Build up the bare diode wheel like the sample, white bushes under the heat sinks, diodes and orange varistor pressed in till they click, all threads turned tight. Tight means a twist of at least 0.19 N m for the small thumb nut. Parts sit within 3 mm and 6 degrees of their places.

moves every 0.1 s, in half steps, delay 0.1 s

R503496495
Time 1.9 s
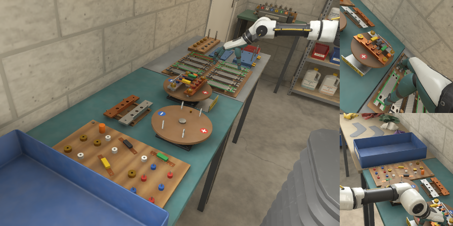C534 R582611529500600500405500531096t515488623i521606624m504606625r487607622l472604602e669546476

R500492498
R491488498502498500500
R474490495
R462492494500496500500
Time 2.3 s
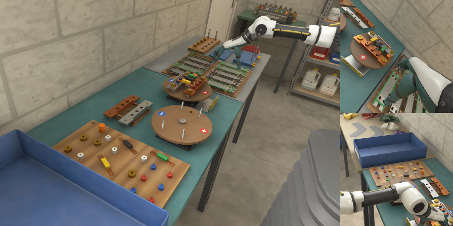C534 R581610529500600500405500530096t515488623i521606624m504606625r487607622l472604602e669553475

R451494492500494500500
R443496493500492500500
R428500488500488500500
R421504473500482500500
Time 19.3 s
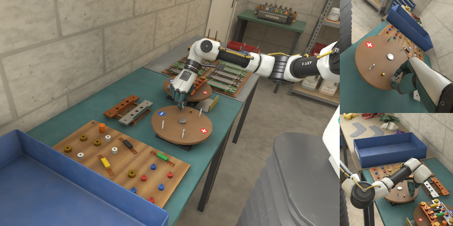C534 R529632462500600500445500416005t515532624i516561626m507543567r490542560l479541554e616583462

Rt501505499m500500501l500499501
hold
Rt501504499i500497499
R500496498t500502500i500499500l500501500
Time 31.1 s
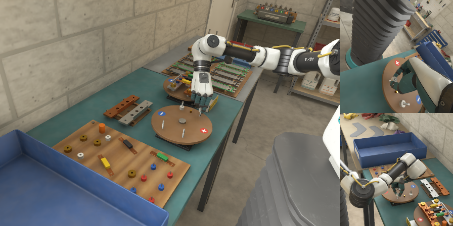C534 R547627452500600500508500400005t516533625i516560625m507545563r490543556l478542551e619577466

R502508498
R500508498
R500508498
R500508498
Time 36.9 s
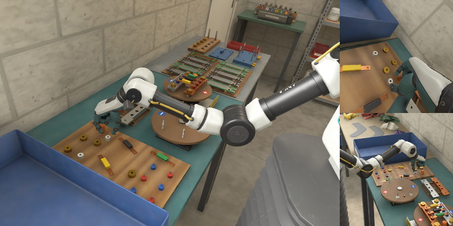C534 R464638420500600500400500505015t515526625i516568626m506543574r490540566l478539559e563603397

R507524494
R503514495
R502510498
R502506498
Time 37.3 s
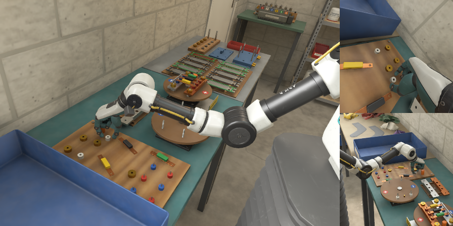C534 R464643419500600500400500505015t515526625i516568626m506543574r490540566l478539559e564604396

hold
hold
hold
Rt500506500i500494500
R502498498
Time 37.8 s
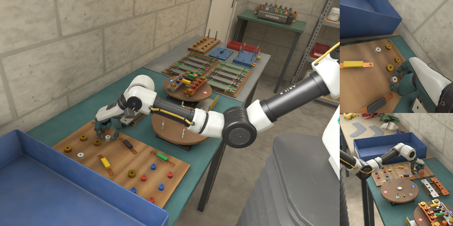C534 R464644419500600500400500505014t515526625i516568626m506543574r490540566l478539559e564604396

Rt499505500i500494500
Rt499505500i500493500
Rt500505500
Rt500502499i500496499
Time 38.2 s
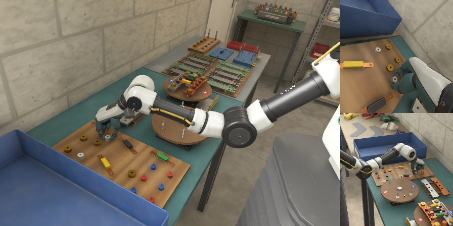C534 R464644419500600500400500505005t515532625i515561627m506543574r490540566l478539559e564604396

Rt501506498i501493497m500500499r500500499l501500499
Rt501509497i502490496m500500497r500500497l501500497
R502496498t501510497
Rt501511497m500500497r500500497l501500497
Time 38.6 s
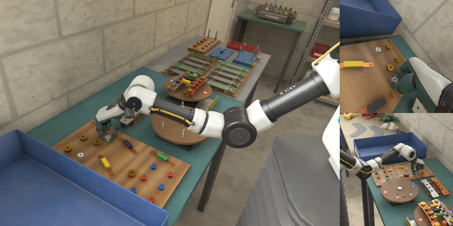C534 R464644419500600500400500505004t515532625i516560625m506544572r490540564l479540557e564604396

Rt500510497m500500497r500500497
Rm500500497l500500498
Rm500500497r500500497l500500498
R502490498
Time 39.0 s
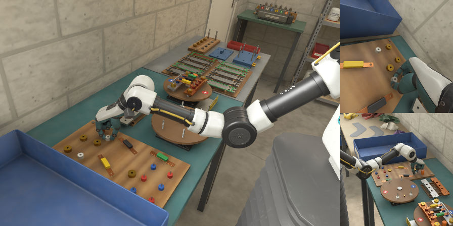C534 R464644419500600500400500505004t515533624i516560626m506544569r490540561l479540555e564604396

R502480498t501509497m500500497r500501497l500501498
R515460501
R536438505t501509498m500500497r500501498l500501498
R561428508
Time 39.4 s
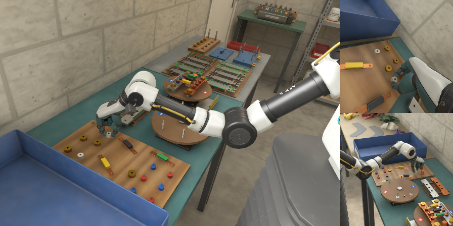C534 R466639419500600500400500505004t515533624i516560626m506544566r490541558l479541552e564604396

R578430510m500501498r500501499l500501499
R589438514
R593444515
R595450515m500500499r499501499
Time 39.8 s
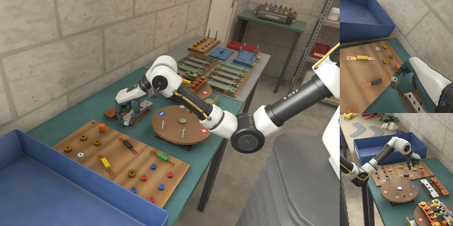C534 R482625422499600500400499505005t515533625i516560625m506545563r490542557l478542551e573610399

R599454516
R597466515
R593480513
R574496511
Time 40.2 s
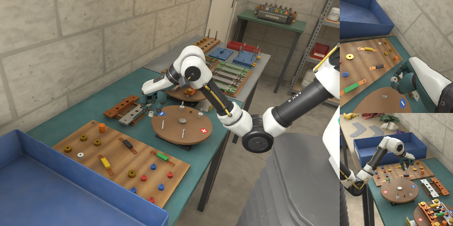C534 R502618425499600500400499505004t515533625i516560625m506545563r490542556l478542551e585616406

R546510507
R521518502
R506514499
R502506498
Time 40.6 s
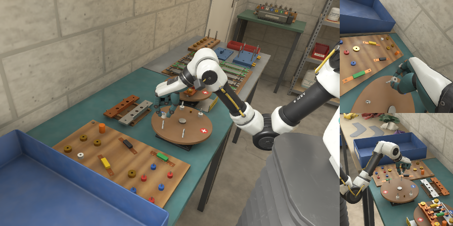C534 R511620427500600500400500505004t515533625i516560625m506545563r490542556l478542551e597618413

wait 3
R500498498
hold
Rt502510497r500501500
hold
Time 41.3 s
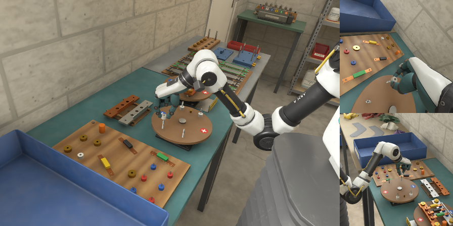C534 R511621427500600500400500505004t515533625i516560625m506545563r490542556l478542551e597619413

hold
hold
hold
hold
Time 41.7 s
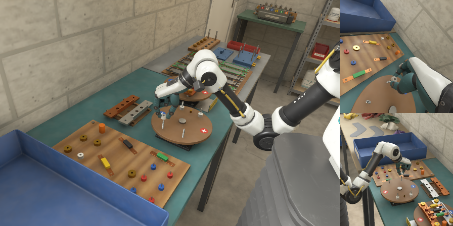C534 R511621427500600500400500505004t516533624i516560626m506545563r490543556l478542551e597619413

hold
R500500498
R502504498
R502506498
R502506498
R502504498
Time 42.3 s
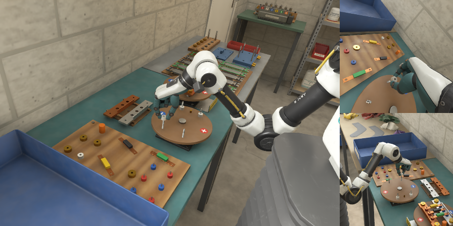C534 R511622427500600500400500505004t516533624i516560626m506545563r490543556l478542551e598619413

R502502498
R502504498
R500506498
R500508498
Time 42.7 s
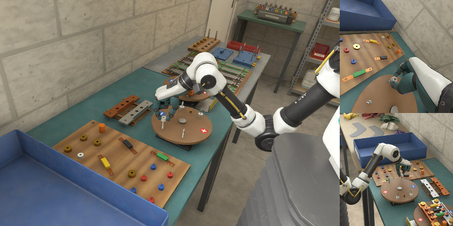C534 R511623427500600500400500505004t516533624i516560626m506545563r490543556l478542551e599619413

R501506496t499509497
R501508496
R500508498
R500508498
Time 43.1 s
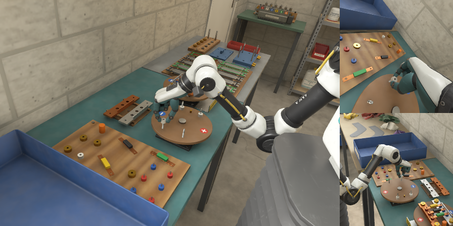C534 R511625427500600500400500505004t515533624i516560626m506545563r490543556l478542551e600620412

R502506498
R502508498
R500508498
R500508498
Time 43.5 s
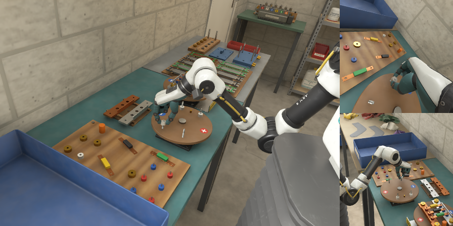C534 R511628427500600500400500505004t515533624i516560625m506545563r490543556l478542551e601620412

R502508498
R502508498
R500508498
R500508498
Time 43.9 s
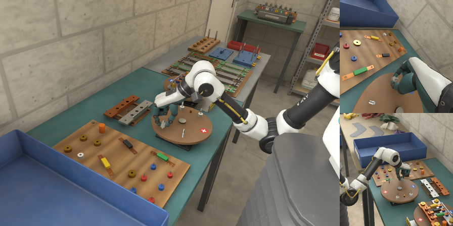C534 R511630427500600500400500505004t515533624i516560625m506545563r490543556l478542551e602620411

R502508498
R502504498
R500500498t502509498
hold
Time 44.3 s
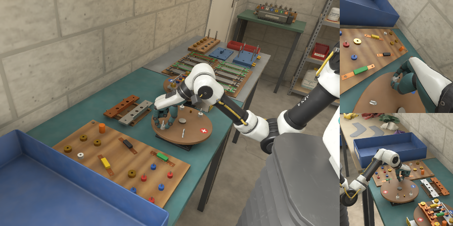C534 R511632427500600500400500505004t515533624i516560625m506545563r490543556l478542551e603621411

hold
hold
Rt500505499i500495499
R502494498t499500500i500499500
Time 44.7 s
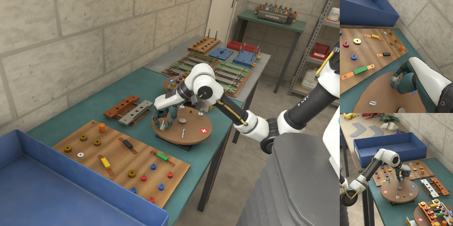C534 R511632427500600500400500505004t516533624i516560625m506545563r490543556l478542551e603621411

R502492498t500498500i500502500
R500488498t500496500i500504500
R500478498t500494500i500507500m500500502r500499502l500499501
R497466495m500497504r500500504l500499503
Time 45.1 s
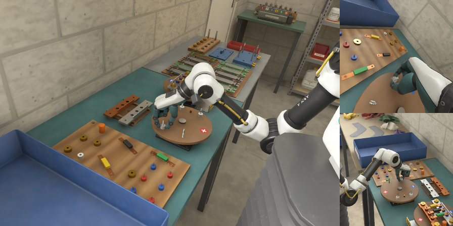C534 R511631427500600500400500505008t516530625i516562626m506545562r490543556l478542551e603620411

R483450487500498500500t499498500i499503500m500500505r500498505l500499503
R463442479500496500500m500500506r500499503l501498506
R436456466500492500500m500500503r500497504l501499504
R413478453500490500500m500500502l500500503
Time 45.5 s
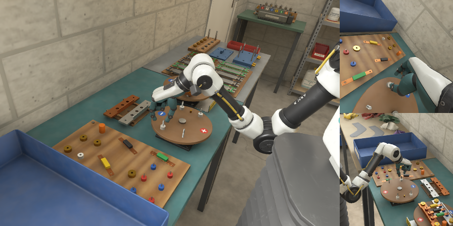C534 R507622425500600500400500504015t515526625i515568626m506544568r490541561l478540555e594619409

R404496449500488500500m500500502r500499503l500500502
R404504449502488500500
R406510450502488502500m500500502
R406514450500488502500m500500502r500501501l501500501
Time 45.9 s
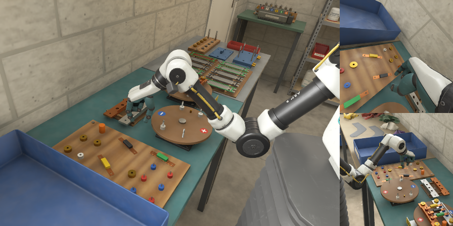C534 R488621416501600500400501496014t515526625i515568626m506543571r490539565l478539559e575612396

R406518450500490502500m500500502
R408522452500490502500m500500502
R408526452500490502500
R411530453500490502500
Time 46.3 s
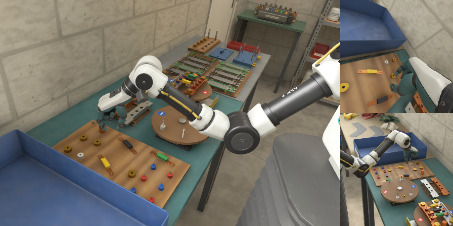C534 R467625406501600500401501487014t515526625i515568626m507543573r490540566l479539560e562603389

R422534457500492502500
R435538464500492502500
R456536476
R475532489500498502500
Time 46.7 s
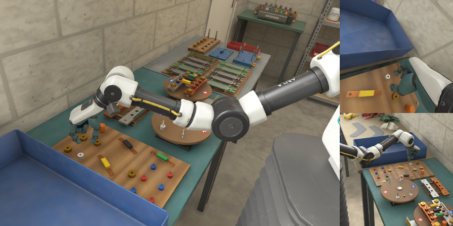C534 R450632397501600500402501480014t515526625i515568626m507543574r490540566l479539560e551590387

R491524496
R500512498
R502504500
hold
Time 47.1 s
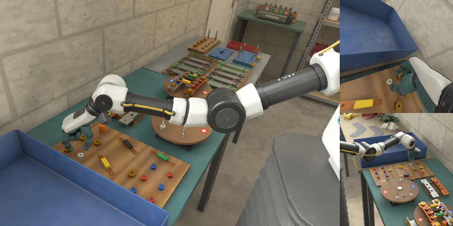C534 R447638395501600500402501479014t515526625i515568626m507543574r490540566l479539560e548585388

hold
R502496498
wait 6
R504496497
hold
hold
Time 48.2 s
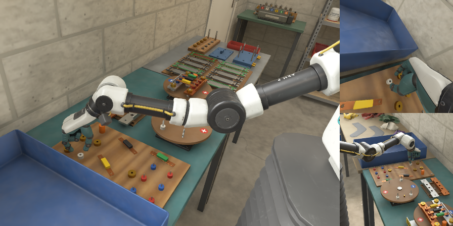C534 R447638396500600500402500479014t515526625i515568626m507543574r490540566l479539560e548585388

hold
R507508496
R511520494
R511524494
R505518495
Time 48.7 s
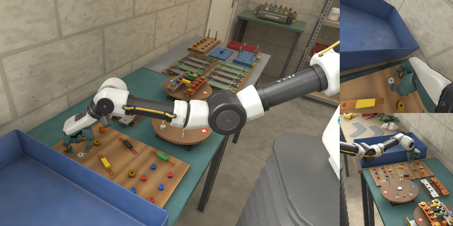C534 R448640395500600500402500479014t515526625i515568626m507543574r490540566l479539560e549587387

R502510498
R502504498
hold
R502498498
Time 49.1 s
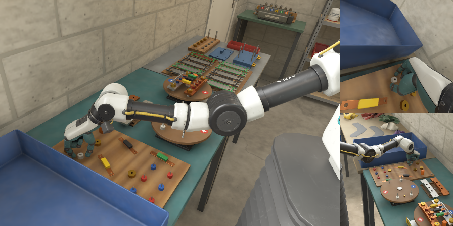C534 R448644395500600500402500479014t515526625i515568626m507543574r490540566l479539560e549587387

hold
hold
Rt500506500i500493500
hold
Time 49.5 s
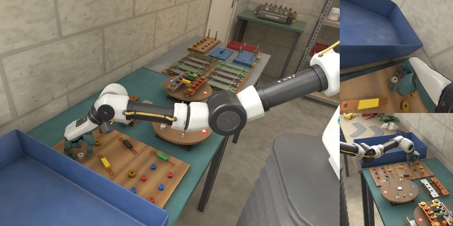C534 R448644395500600500402500479014t515526625i515568626m507543574r490540566l479539560e549587387

Rt500506500i501492500
Rt500506500i501493500
Rt500502499i500497499
Rt501506498i501493498l500500499
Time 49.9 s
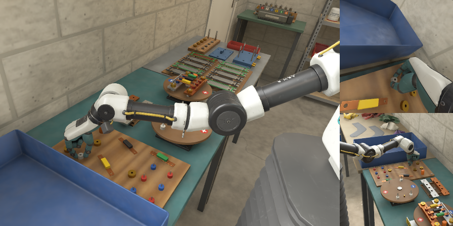C534 R448644395500600500402500479005t515532625i515561627m507543574r490540566l479539560e549587387

Rt501510496i502490496m500500497r500500497l500500497
Rt501510497
Rt501510497i502490497m500500497r500500497l501500497
Ri501490497m500500497r500500497l501501498
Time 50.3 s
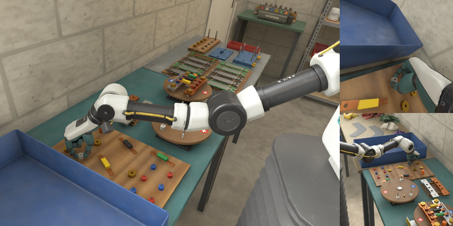C534 R448644395500600500402500479004t515533624i516559626m507543571r490540563l479539557e549587387

Rm500500497l501501498
Rm500500497r500500497l500500498
hold
Rm500500497r500501497l500500498
R504486499
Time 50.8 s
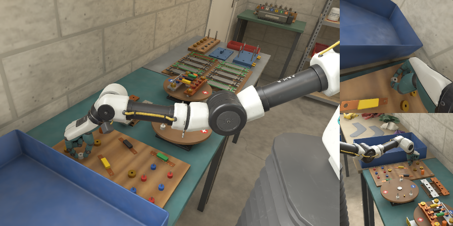C534 R448644395500600500402500479004t515533624i516559626m507544567r490540559l479540554e549587387

R508472500m500500497r500501498l500501498
R527460505500498500500
R547452511500494500500
R569450516500492500500m500501499r499501499l500501499
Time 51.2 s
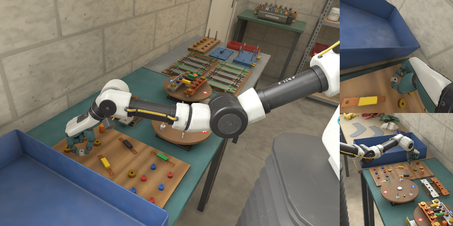C534 R450639395500600500402500479004t515533624i516560626m507544564r490541557l478541552e551590387

R584448521500492500500
R595454525500492500500
R598458529500492498500
R600462528500490498500
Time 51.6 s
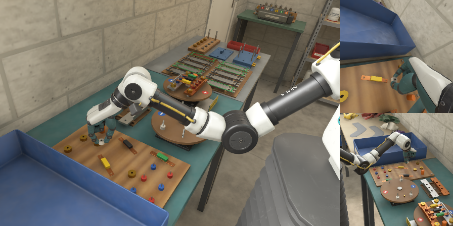C534 R466630400499600500404499474004t515533624i516559626m507545563r490542556l478542551e562603388

R599466526500490498500
R599468526500490498500
R600470528500490498500
R602472528500490498500
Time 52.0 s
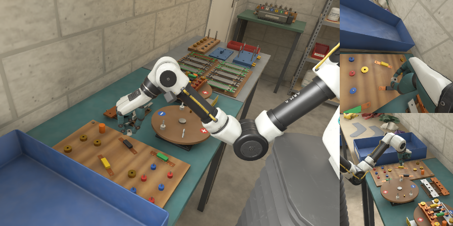C534 R487623405499600500405499467004t515533624i516559626m507545563r490542556l478542551e574612393

R602474528500490498500
R602478530500490498500
R602482530500490498500
R597488527500490498500
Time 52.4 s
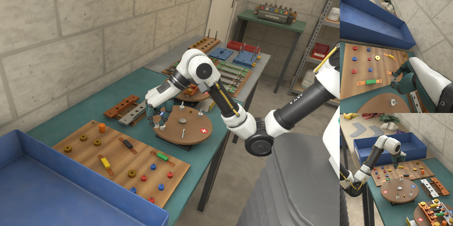C534 R508618412499600500408499461004t515533624i516559626m507545563r490542556l478542551e590618407

R591496524500492498500
R571506516498494498500
R545514509498496498500
R521516502
